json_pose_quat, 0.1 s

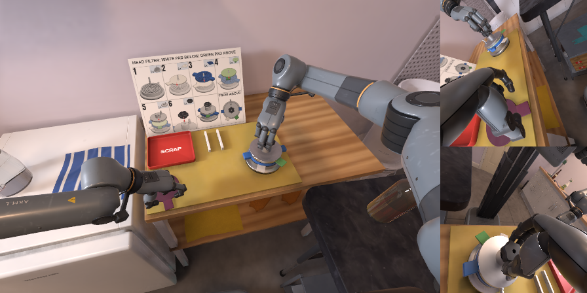R 563 -206 120, -1 1 -100, -83 56 1, 42, tips 16 15 124, 26 74 125, 6 75 125, -13 41 67. L 416 129 51, 0 1 -100, -45 89 1, 27, tips 17 -16 108, 27 -76 109, 6 -44 75, -13 -40 67. Base. Head -5 50. Camera 126 -7 627, 64 -6 -77, -9 -100 0
{"right": {"position": [0.563, -0.206, 0.120], "rotation": [0.002, 0.468, -0.884, -0.004], "gripper": 0.042, "thumb": [0.016, 0.015, 0.124], "index": [0.026, 0.074, 0.125], "middle": [0.006, 0.075, 0.125], "ring": [-0.013, 0.041, 0.067]}, "left": {"position": [0.416, 0.129, 0.051], "rotation": [0.003, -0.230, 0.973, 0.005], "gripper": 0.027, "thumb": [0.017, -0.016, 0.108], "index": [0.027, -0.076, 0.109], "middle": [0.006, -0.044, 0.075], "ring": [-0.013, -0.040, 0.067]}, "base": [0.000, 0.000, 0.000], "head": [-0.088, 0.873]}

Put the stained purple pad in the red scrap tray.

{"right": {"position": [0.565, -0.206, 0.121], "rotation": [0.001, 0.353, -0.936, -0.004], "gripper": 0.025, "thumb": [0.019, 0.041, 0.118], "index": [0.025, 0.063, 0.122], "middle": [0.006, 0.065, 0.121], "ring": [-0.013, 0.041, 0.064]}, "left": {"position": [0.417, 0.129, 0.050], "ring": [-0.013, -0.040, 0.066]}, "head": [-0.087, 0.871]}
